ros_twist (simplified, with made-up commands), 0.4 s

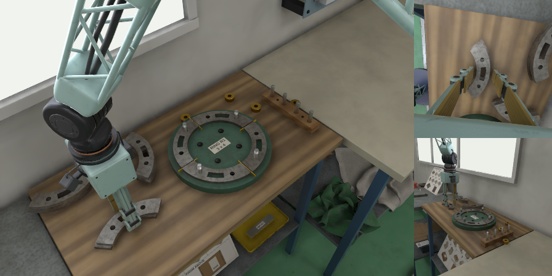R 455 -697 858, 0 0 -100, -3 -100 0, 58. Base. Camera 554 -224 1585, -41 -53 -74, -76 65 -5

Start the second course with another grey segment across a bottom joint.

twist: {linear: {x: 0.000, y: 0.000, z: 0.000}, angular: {x: 0.00, y: 0.00, z: 0.00}}
gripper: {position: 0.018}
cmd_vel: {linear: {x: 0.000, y: 0.000}, angular: {z: 0.000}}
